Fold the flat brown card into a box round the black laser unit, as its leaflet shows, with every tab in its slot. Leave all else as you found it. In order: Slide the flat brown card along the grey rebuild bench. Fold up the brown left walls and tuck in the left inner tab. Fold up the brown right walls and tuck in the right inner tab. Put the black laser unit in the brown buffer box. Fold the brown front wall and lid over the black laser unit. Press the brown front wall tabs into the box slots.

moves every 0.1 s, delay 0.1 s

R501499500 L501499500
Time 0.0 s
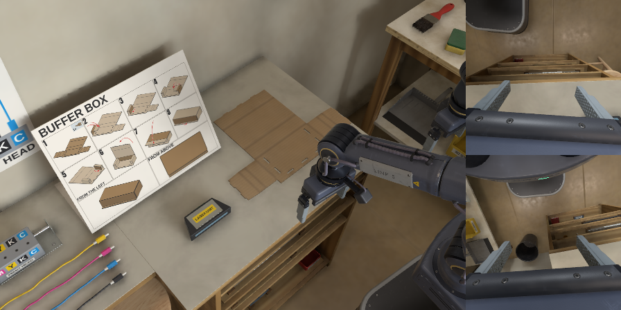C553 R632738437500600500417500445110e708658441 L554746396500600500417500445110e609659349

B499504501
B498514505
R501500498 B495528510
B493541514
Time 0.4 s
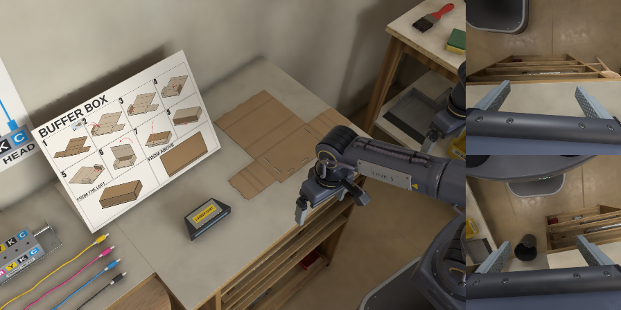C553 R629738434500600500417500444110e705658440 L551746392500600500417500444110e608659347

B491551517
B490556519
B489559520
B490559520
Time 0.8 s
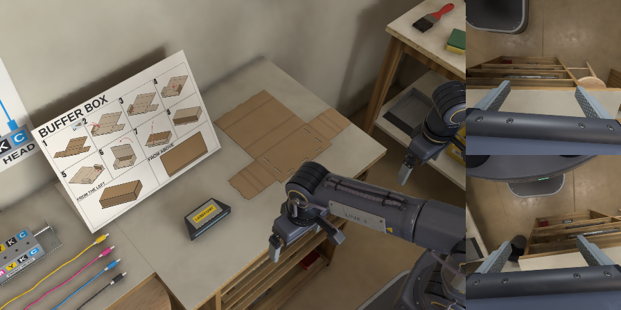C553 R610738415500600500420500439110e687658426 L534746369500600500420500440110e594659328

B491555519
B492547517
B493538513
B496525508
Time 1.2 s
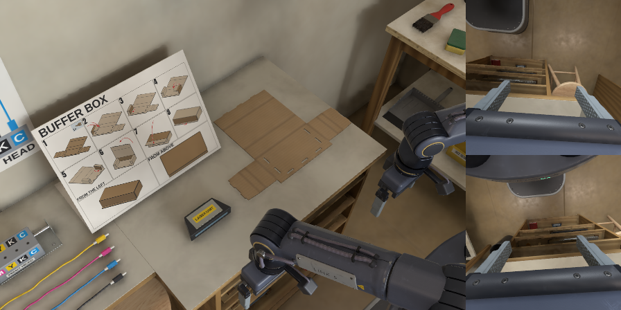C553 R592738395501600500424500435110e668658410 L518746345501600500424500435110e580659307

hold
hold
hold
hold
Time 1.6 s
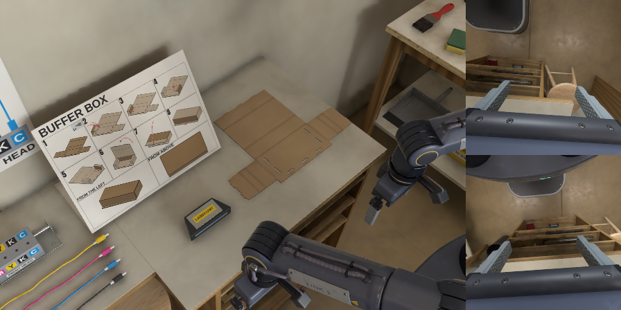C553 R589738392500600500424500435110e663658405 L516746341500600500424500435110e577659301

hold
R498502511503506508460 L502500515500493500500
R496504524505513517460 L503501533500485500500
R494505535503517527460 L504502550500478500500
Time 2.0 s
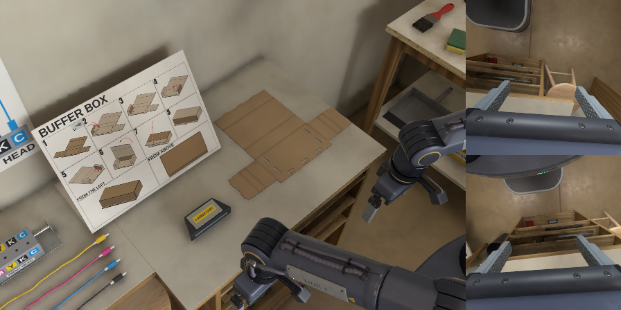C553 R588739394493600503421496439110e664657405 L516746345501600500429500429110e576660302

R491505539500519533500 L504503556500473500500
R490505542496518537460 L504504561500471501500
R490504541493516537460 L504504561500471501500
R492502537493512533460 L504503555501474500500
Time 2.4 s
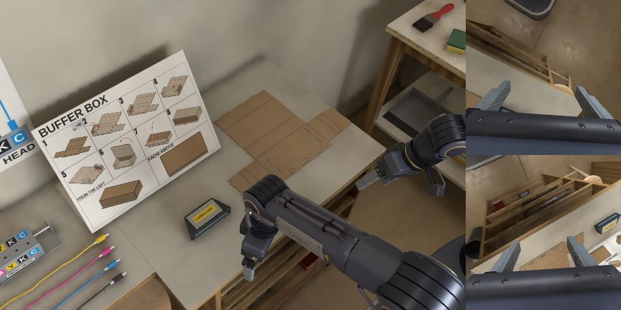C553 R583741411449586509419455462071e682657406 L517748370500600499461499408110e565662311

R493501532494510529462 L503503548501477500500
R494501531495510527500 L502503545501478500500
R495501532496512527500 L502503545501478500500
R496500536498514527500 L503503548500477500500
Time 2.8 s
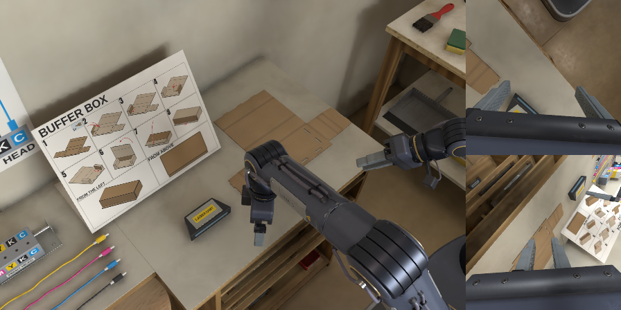C553 R580742425419558513441422479026e687658408 L518750391501600500496500400110e557666326

R496500538498516528500 L503503549500476501500
R496500540497518531500e446511531 L503503553501475501500
R498500538497517531500e445521542 L502503555501474500500
R499499532496513528500e453527544 L503504557501473500500
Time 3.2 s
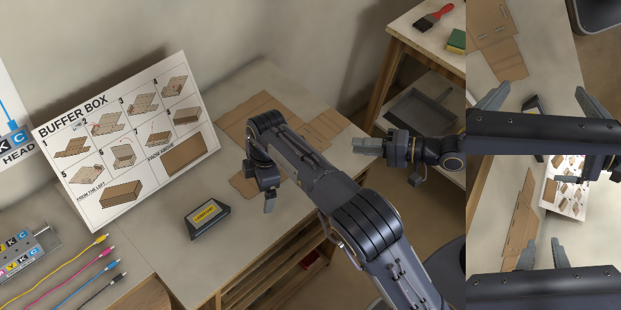C553 R578743442408521532475403493026e671660416 L519751413500600500532500405110e554672344

R500499523496508521500 L503504555500474501500
R500499510498504511500 L503502546500478501500
R500499502500501504500 L503501532501484500500
L502500514
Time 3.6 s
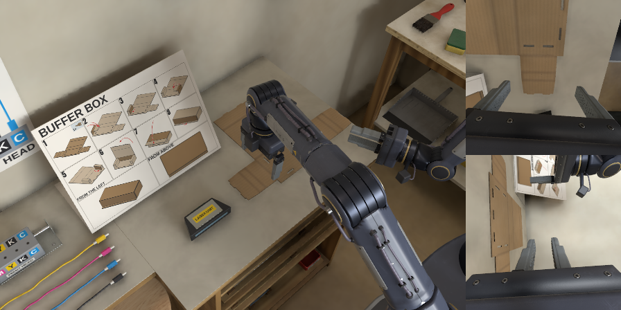C553 R578743450409500541499400499026e657669429 L520753435500600499563499422110e555682364

L500500503
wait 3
R501499499
L501498498
R501499498
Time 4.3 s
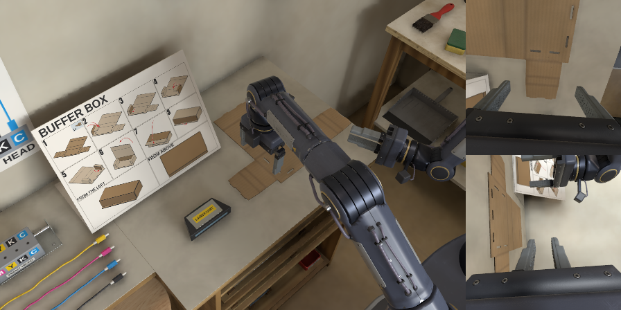C553 R578743450409500541499400498026e657669429 L520753437500600500565500424110e555685367

hold
hold
hold
L500510499
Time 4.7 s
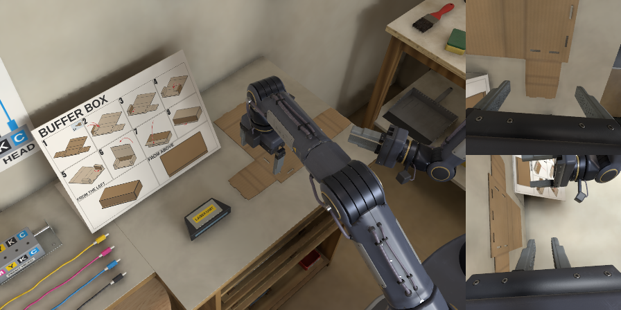C553 R578743450409500541499400498026e657669429 L520753437500600500565500424110e555685367

L500522499
L501533499
L501537500
L500534500
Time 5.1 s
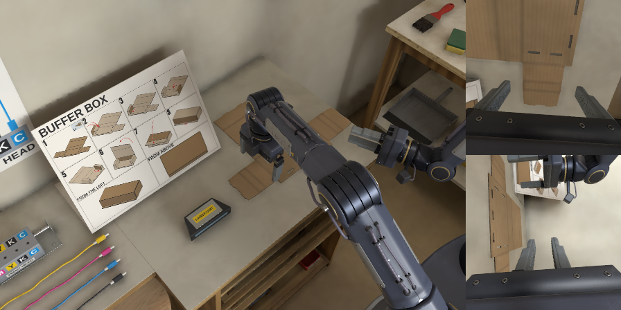C553 R578743450409500541499400498026e657669429 L520764437500600500565500424110e554686368

L500526500
L501518499
L501511499
L501505499
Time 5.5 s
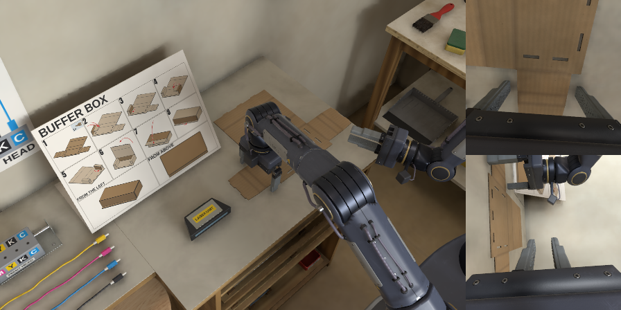C553 R578743450409500541499400498026e657669429 L520774437500600500565500424110e552690370

hold
L501502500500500500473
R500499500
hold
hold
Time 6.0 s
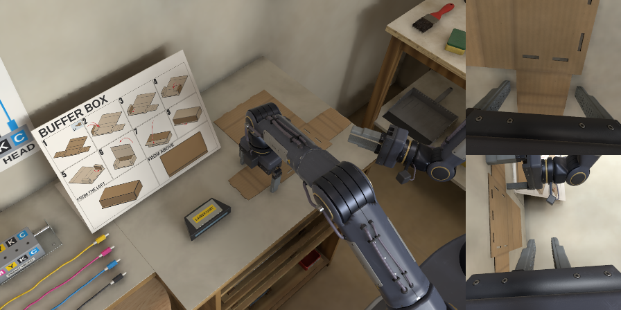C553 R578743450409500541499400498026e657669429 L520774437500600500565500424103e552690370

hold
L501502498
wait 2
L501499498
L501497498
L501496499
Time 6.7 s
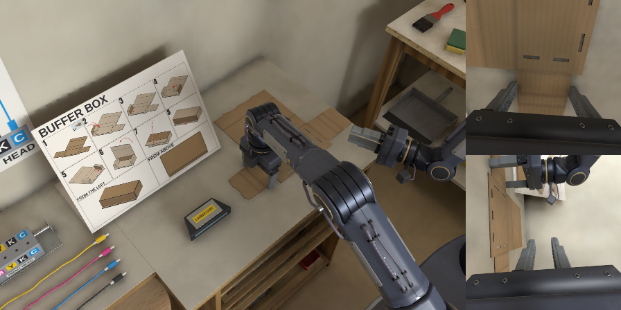C553 R578743450409500541499400498026e657669429 L520774437500600500565500424086e552690370

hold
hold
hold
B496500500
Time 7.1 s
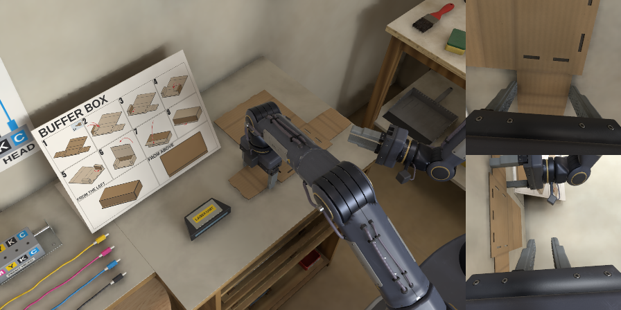C553 R578743450409500541499400498026e657669429 L520774437500600500565500424086e552690370

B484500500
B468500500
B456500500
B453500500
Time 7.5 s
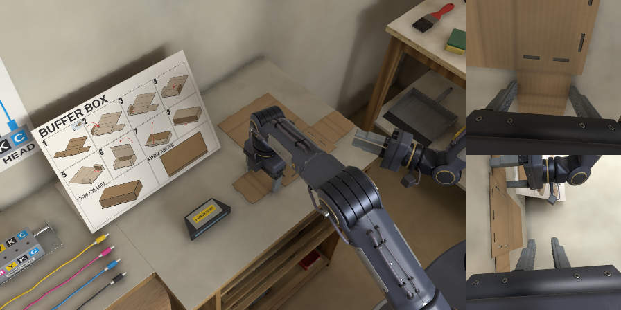C553 R582743445409500541499400499026e662669424 L524774433501600500565499424086e557690365

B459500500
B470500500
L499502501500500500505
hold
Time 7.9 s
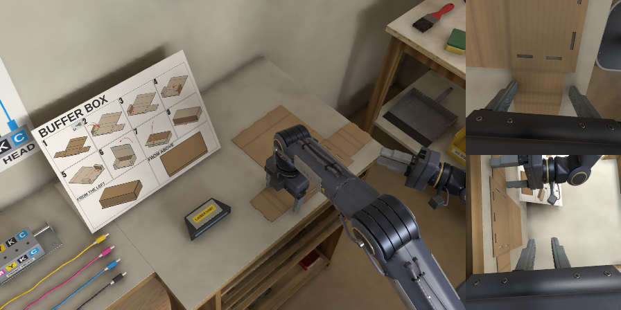C553 R594742431409500541500400498026e673669411 L536773419500600500565500424083e568690352

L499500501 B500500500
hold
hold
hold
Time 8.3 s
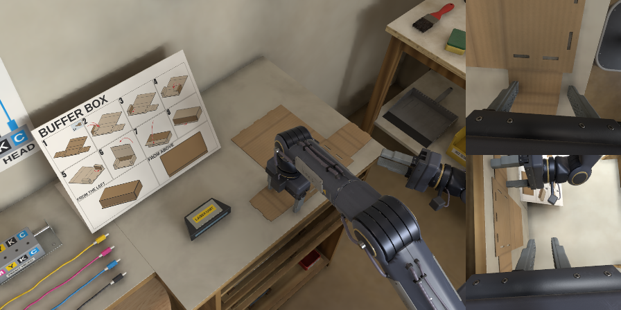C553 R594743431409500541499400498026e673669410 L536774419500600500565500424083e569690351

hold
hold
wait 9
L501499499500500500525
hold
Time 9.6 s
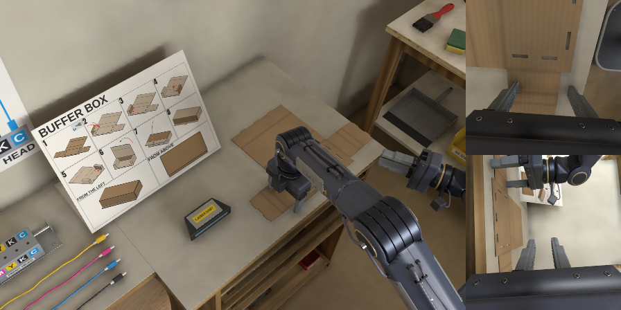C553 R594743431409500541499400498026e673669410 L536774418500600500565500424083e569690351

hold
hold
hold
hold
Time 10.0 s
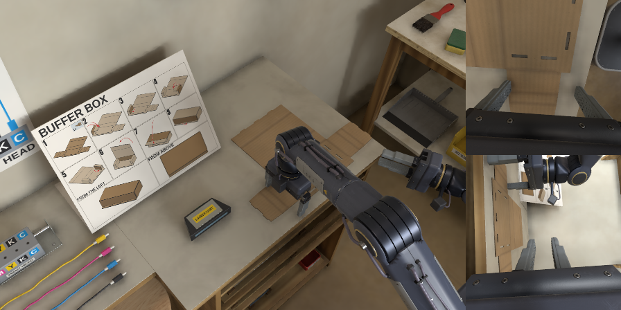C553 R594743431409500541499400498026e673669410 L536774418500600500565500424108e569690351

L499499500
L495497506500499500500
L492496510500498500500
L494500508500498500500
L498504502
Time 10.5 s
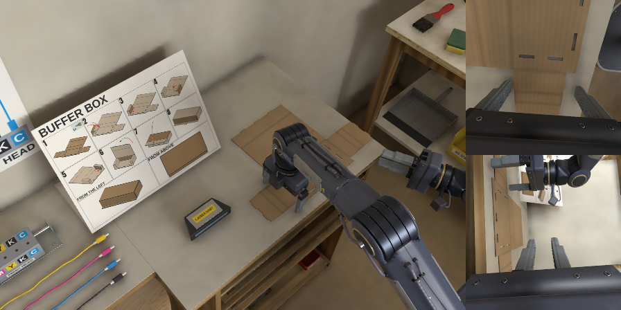C553 R594743431409500541499400498026e673669410 L534773421500600500566500425108e568693353

L500506500
L500505499
L500503499
hold
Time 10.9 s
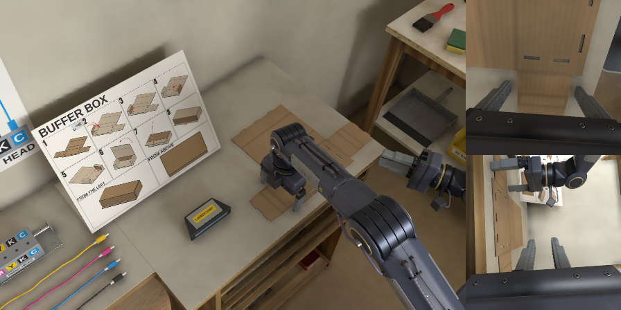C553 R595743431409500541499400498026e673669410 L534775422500600500567500426107e568694354

hold
L501503499500500500476
hold
hold
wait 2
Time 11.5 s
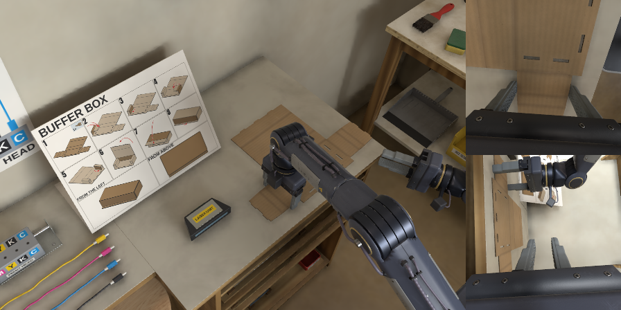C553 R594743431409500541499400498026e673669410 L534775422500600500567500426087e568694355

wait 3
R502510499 L502500497
R503522498 L504498495
R504532497 L506498492
R505538497 L509498489
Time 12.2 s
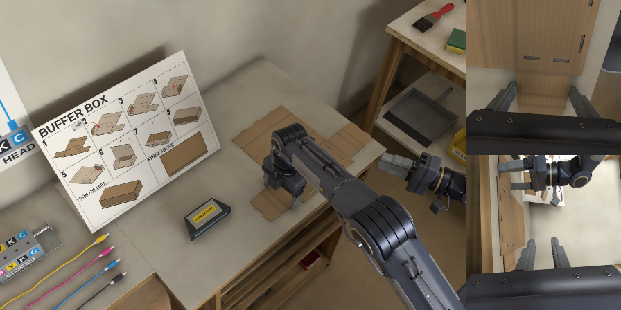C553 R595748431409500541499400499026e669672413 L534774421500600500567500426086e568693354

R506542497 L511498487
R506541498e468544523 L513498486
R502538499e472541517 L513499485500501500500
R496532500e478536513 L513499484
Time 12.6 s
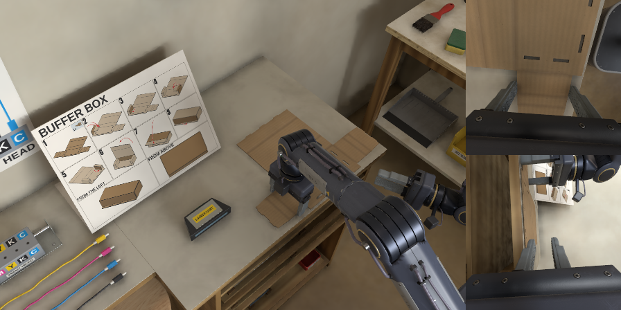C553 R597765430409500541499400498026e655689424 L539774416500600500567500426086e570687349

R489519504e488520506 L513499484
R485506507e494505499 L513499485
R485500506 L512500486
R488499504 L510499488500501500500
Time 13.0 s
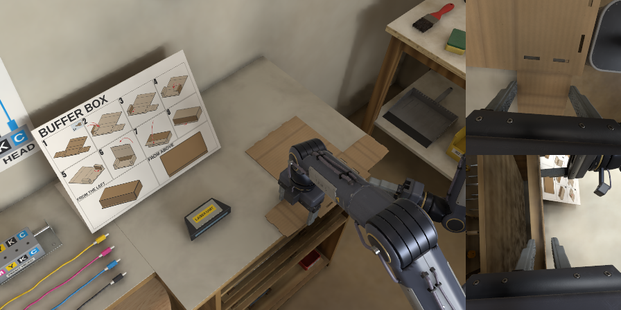C553 R593774432409500541500400498026e649699427 L544774410500600500566500425086e572681344

R494500502 L507499492
R498499501 L504499495
L503500497
hold
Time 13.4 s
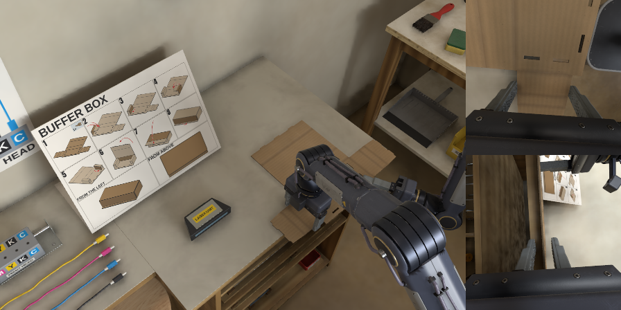C553 R589774433409500541500400498026e648698426 L547774406500600500566500425086e573678341

hold
R501499499500500500474
hold
hold
hold
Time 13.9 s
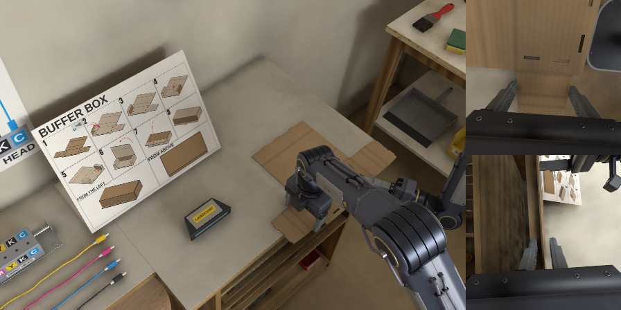C553 R589774433409500541499400499013e648698426 L547774406500600500566500425086e573678341

hold
hold
hold
hold
L501499499500500500517
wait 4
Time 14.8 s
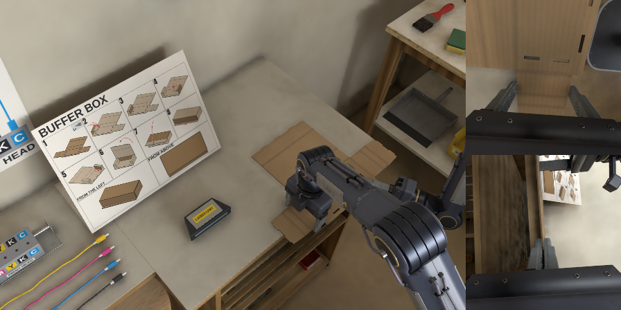C553 R589774433409500541500400499002e649698426 L547774406500600500566500425086e573678341

hold
hold
hold
L501493498503495502500
L502483495508487506500
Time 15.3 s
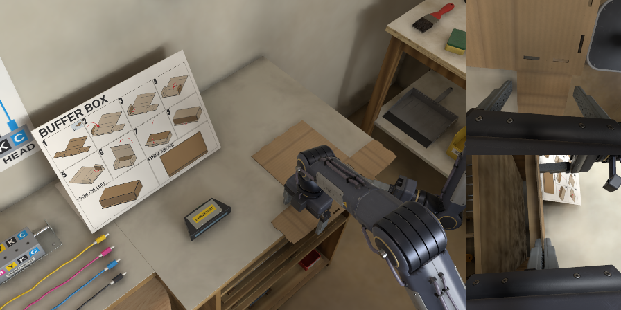C553 R589774433409500541500400499002e648698427 L547774406500600500566500425103e573678341

L505475490516478507476
L508474487525471505500
L510478484532468500500
L513486483536470494500
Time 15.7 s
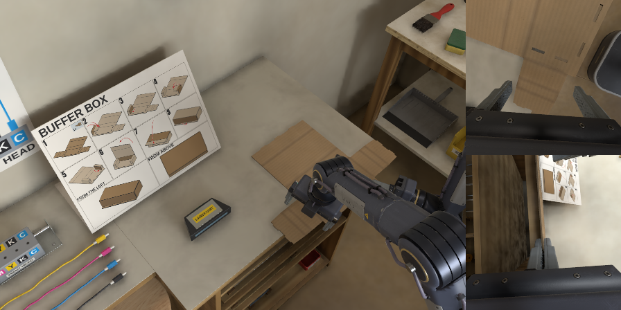C553 R589774433409500541500400499002e648698427 L549766402489597521584521450103e580667328

L513492481538472491500
L512494481536474490500
L511496482534474491500
L507499485532473494500e490504494
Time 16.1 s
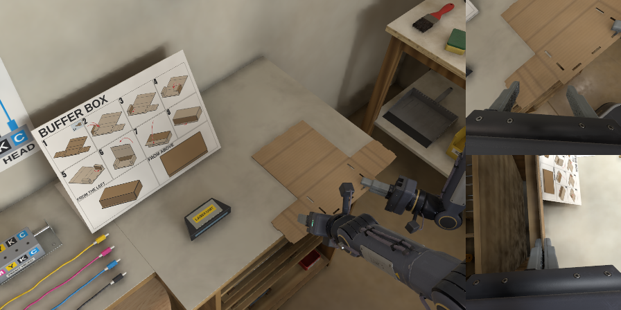C553 R589774433409500541500400499002e648698427 L554762395481576562597522503079e583661306

R501500500 L503503489530473495500e485508521
L500508495529475495500
L497513498528477494500
L496516501529481494500e444554556
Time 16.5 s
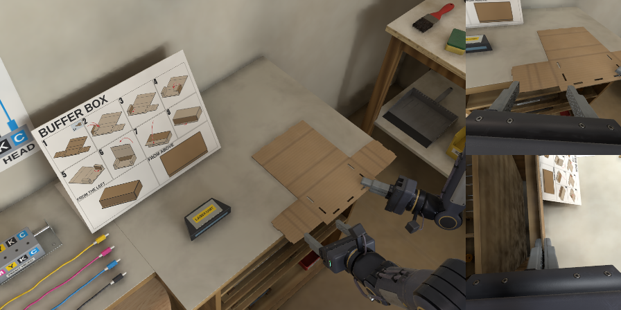C553 R590774433409500541500400499002e648698427 L556763390458546578589502546079e576665312

L495517503532483494500e436575551
L494518503533484494500e439588542
L496516503531488494500e448592523
L495513505526492495500e458582502
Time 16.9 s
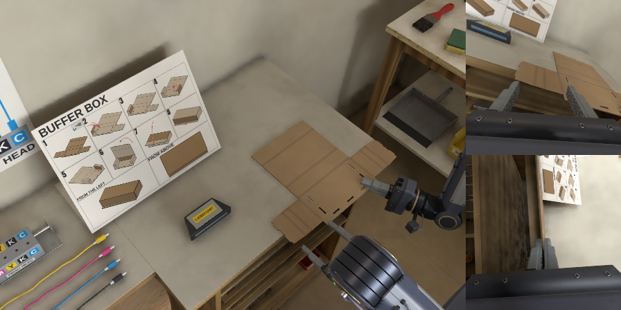C553 R590774433409500541500400499002e649699427 L553771390440516578572468562079e553693333

L489507512515496498500e473550487
L485501518506499500494e483523480
L485497516e489509479
L488495510500501500478e493504481
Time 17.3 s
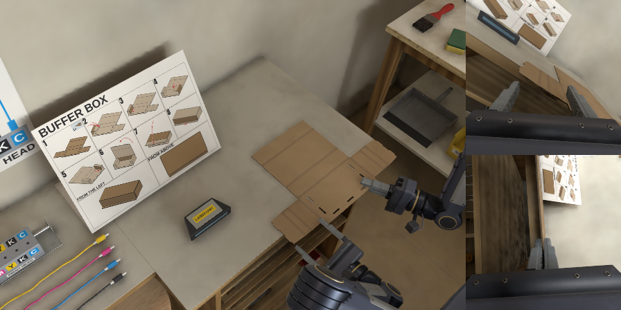C553 R590774433409500541500400499002e649698427 L549774395434500575565450557079e540716330

L492487504e494497477
L496479499500500500460e494491474
L499476497500500500474e496491475
L501477500500501501470e498494480
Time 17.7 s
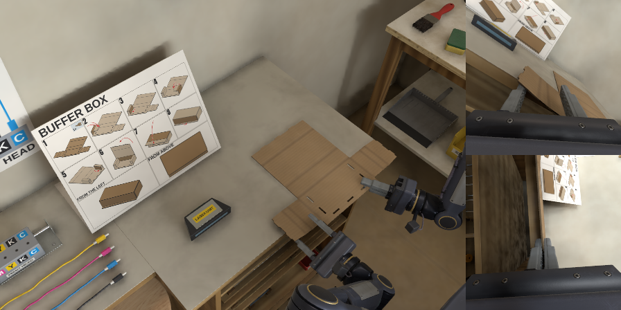C553 R589774433409500541500400499002e649698427 L545769397434500575565450557050e537716320

L503479502e498498484
L505481504500500500486e498501489
L507484505e499503496
L507489505500500500490e499503500
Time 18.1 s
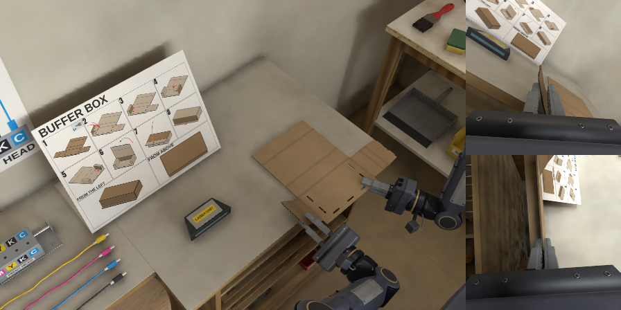C553 R589774433409499541500400499002e649699427 L546760398434500575565450557010e536714313

L505494502
L502497500
hold
hold
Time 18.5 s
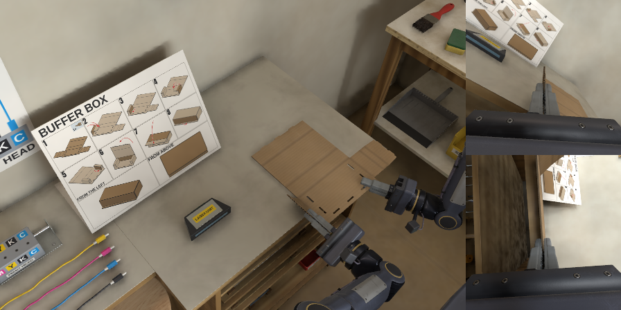C553 R589774433409500541500400499002e649698427 L547757399435501576565450557002e536715313

hold
L503497502494500508500
L506495505487500516500
L510493508480500524500
L512494509475499529500
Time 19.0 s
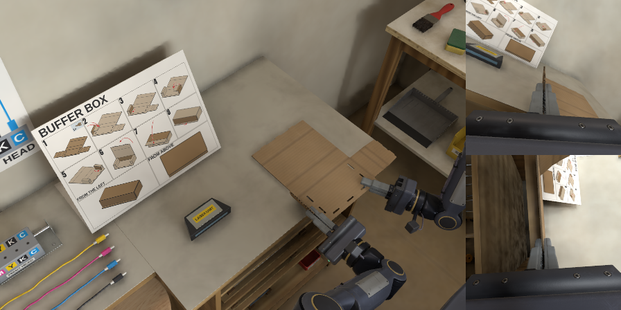C553 R589774433409499541500400499002e648699427 L549756401435500576572468562002e537711316

L514495511471500533500
L514497511470500534500
L514499511469500536500
L513502510468500537500
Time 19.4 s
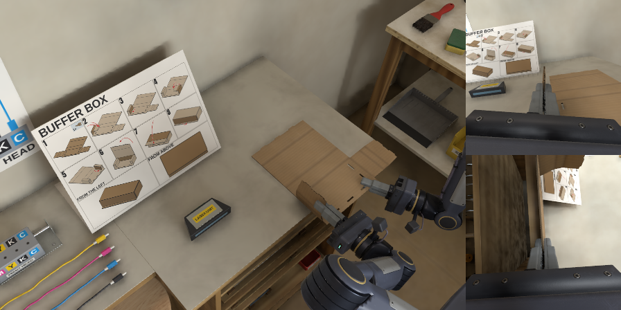C553 R590774433409500541500400499002e648699427 L554755405434500575571532562002e545701328

L512505509467500537500e528482531
L511507509467500537500e529485530
L510509508467500537500
L508511506467500536500
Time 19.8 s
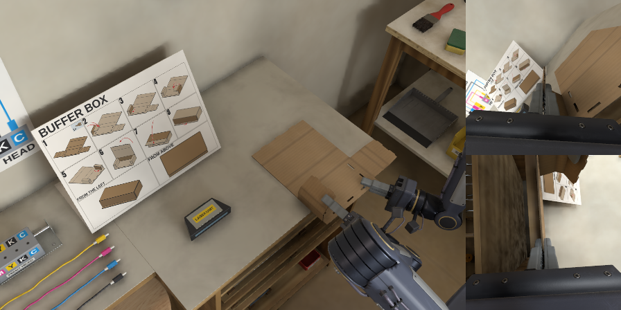C553 R590774433409499541500400499002e648699427 L559757410434499575536587532002e557694342

L507511505467500536500
L505511503467500536500
L504511502467501537500
L502510500466501537500
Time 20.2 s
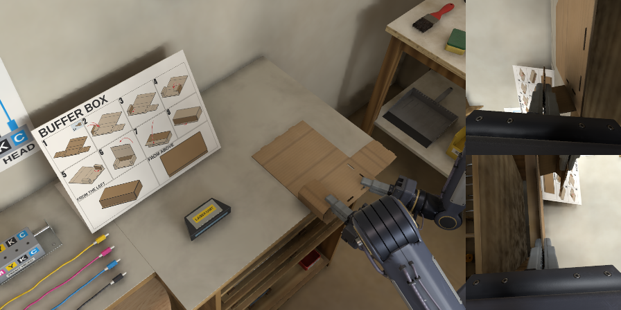C553 R590774433409500541500400499002e648698427 L561762412434500575483597485002e569691353

L501509499467500536500
L500509498468500535500
L499506498471500531500
L499504497474500529500
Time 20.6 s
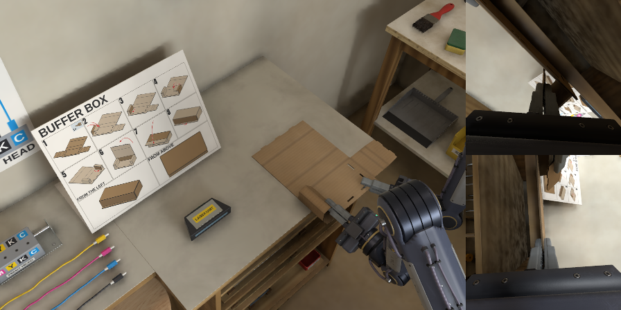C553 R590774433409500541500400499002e649698427 L561766412434499575439559447002e581690361

L498502497477500525500
L498501497479500522500
L498500497483500517500
L499499498487500513500
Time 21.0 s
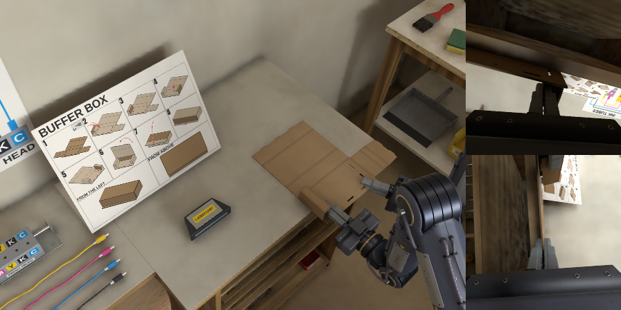C553 R590774433409500541500400499002e649698427 L560767411434500575425514435002e590689364

L500500498493500507500
L501501499496500503500
L501503499
L500504499
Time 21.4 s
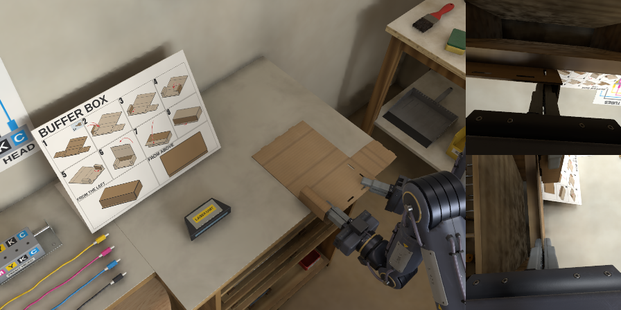C553 R590774433409500541500400499002e649698427 L560767411434499575425500434002e593689365

L500505499
L500505499
hold
hold
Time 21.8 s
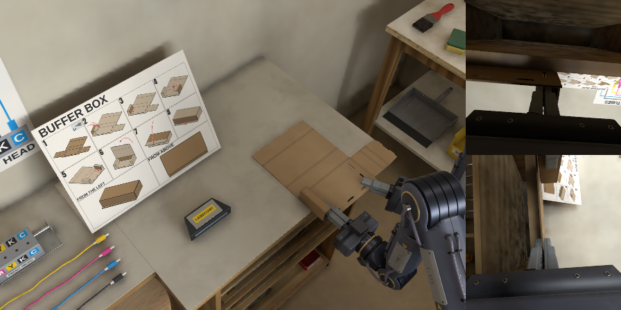C553 R590774433409500541500400499002e648698427 L560768410434499575425500434002e593691366

L500502499
L500501499
hold
hold
R500499499501500500517
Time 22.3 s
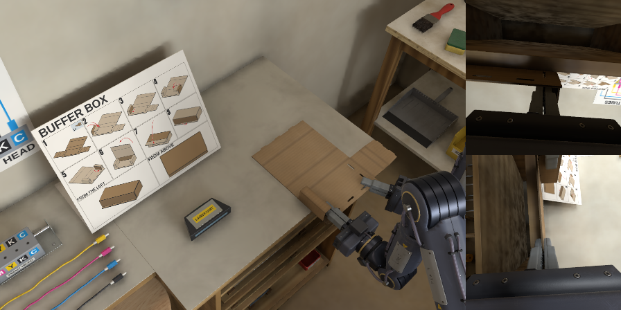C553 R590774433409500541500400499002e649698427 L560768410434499575425500434002e593690366

hold
hold
hold
hold
hold
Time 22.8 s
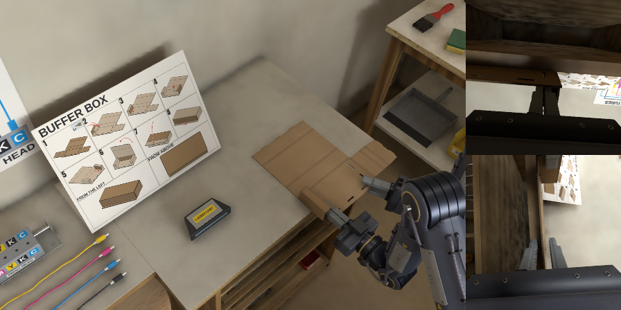C553 R590774433409500541500400499019e648698427 L560768410434499575425500434002e593690366

R506499497
R516500492
R523500493492502504540
R523500498477505511540
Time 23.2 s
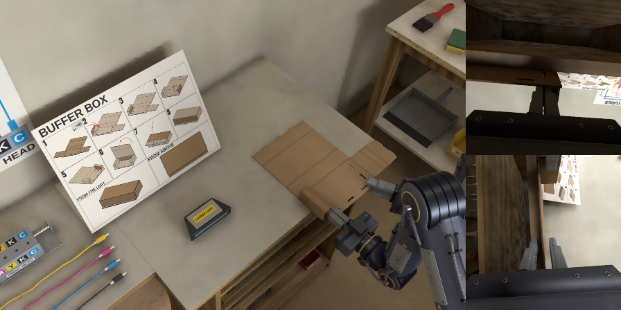C553 R594774431409500541500400500019e649699427 L560768410434499576424500434002e593690366

R519499504465507518540e524512521 L500501499498500499500
R515499508458509523540e527515522 L500500499497500501500
R512499509456510526540e530518523 L500500499497500502500
R512499510456511528539e532522523 L500501499496500503500
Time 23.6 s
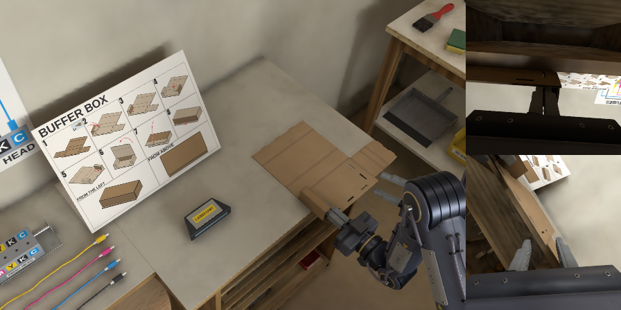C553 R601774433415500552529417548048e658704435 L560768411435500576424498435002e594690366

R513499510457511531500e533526523 L500501499496500503500
R513499510458510533500e533528520 L500501498496500503500
R513500511459510534500e533530517 L500501498496499503500
R512499510462510535500e535535516
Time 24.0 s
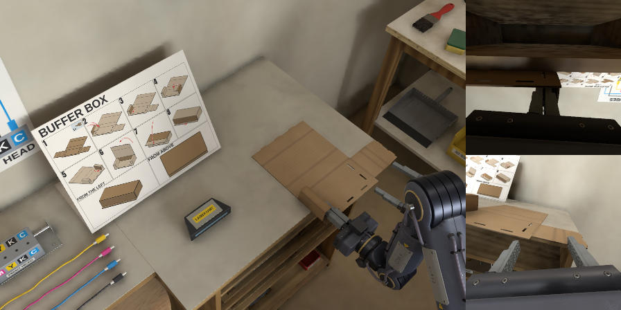C553 R607774438424500565564482575080e672714445 L560768410435500576424493435002e595690366

R511500508466510534500e542547516
R510500507473508528500e550557511
R503499510482505520500e545548506
R491498515493502509500e523523501
